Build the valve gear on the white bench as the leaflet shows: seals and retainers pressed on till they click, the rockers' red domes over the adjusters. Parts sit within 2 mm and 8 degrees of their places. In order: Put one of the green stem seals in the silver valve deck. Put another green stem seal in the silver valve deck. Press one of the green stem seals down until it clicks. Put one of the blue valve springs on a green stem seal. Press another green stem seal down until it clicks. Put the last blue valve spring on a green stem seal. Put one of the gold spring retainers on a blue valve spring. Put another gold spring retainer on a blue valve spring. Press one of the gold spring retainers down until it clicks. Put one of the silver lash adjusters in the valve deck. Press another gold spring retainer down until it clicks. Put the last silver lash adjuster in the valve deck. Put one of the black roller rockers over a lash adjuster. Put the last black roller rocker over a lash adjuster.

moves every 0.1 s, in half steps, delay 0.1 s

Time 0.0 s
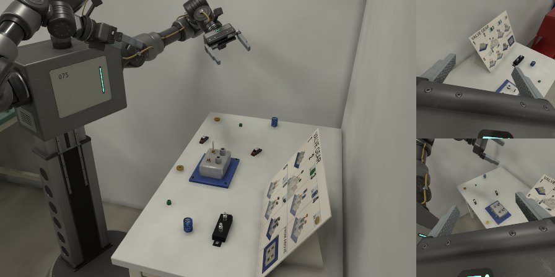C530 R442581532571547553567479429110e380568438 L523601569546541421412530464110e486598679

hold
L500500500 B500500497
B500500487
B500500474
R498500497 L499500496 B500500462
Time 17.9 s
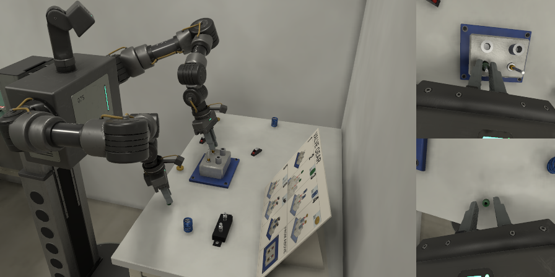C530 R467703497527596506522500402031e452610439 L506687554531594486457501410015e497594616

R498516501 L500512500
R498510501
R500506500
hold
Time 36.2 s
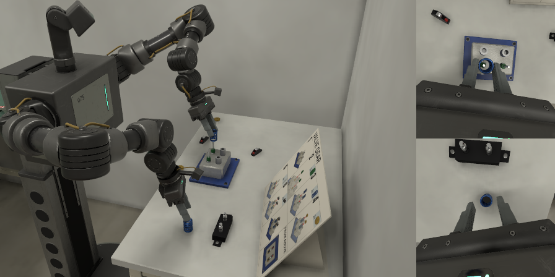C530 R484691466530595501501500400043e435605416 L505671554541589481458500409028e491583619

hold
hold
L498500501
hold
R500502500 L500502500
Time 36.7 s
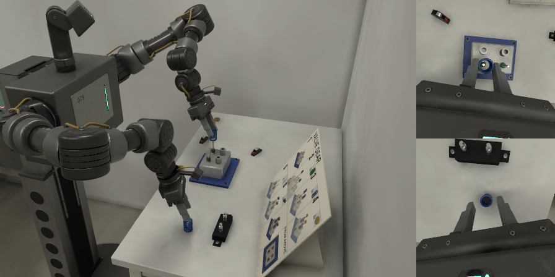C530 R484691466530595501501500400043e435605416 L505671554541589481458500409028e491582619

R498508501 L500506500
R498518501 L501516502
R500526500 L501528502
R501532502499500498500 L500536500
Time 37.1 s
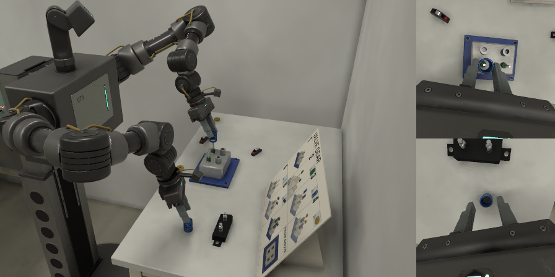C530 R484694466530595501501500400043e435606416 L505673554541589481458500409028e492584619

R500532500 L500540500
R500526500 L500540500
R499518498 L500534500
R500510500 L498526501
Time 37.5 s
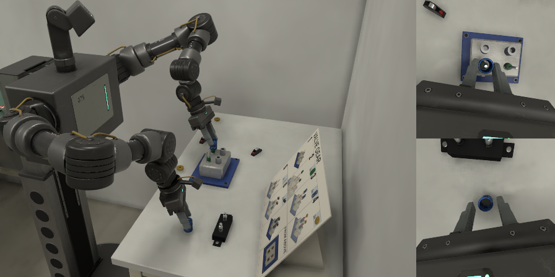C530 R484700466531595500501500400043e436611416 L505682554541589481458500409028e495590617

L498516501
R498500501 L498510501
L500506500
hold
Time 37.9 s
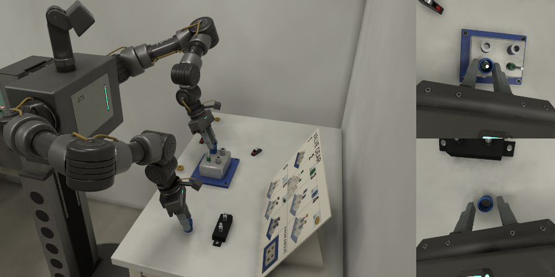C530 R484701466531595500501500400043e437612416 L505685554541589481458500409028e497593616

hold
R500500500500500500460
R500500500500500500460
R500500500500500500460
R500500500500500500461
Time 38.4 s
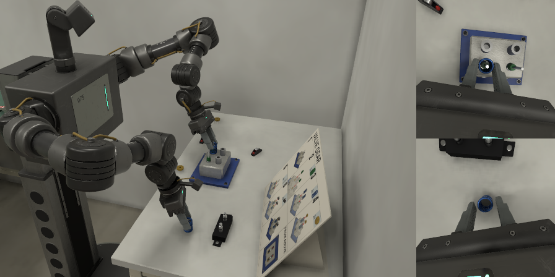C530 R484701466531595500501500400032e437612416 L505685554541589481458500409028e497594616

L500500500
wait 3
R498494501 L500500500500500500510
R500488503 L500500500500500500508
R503476510
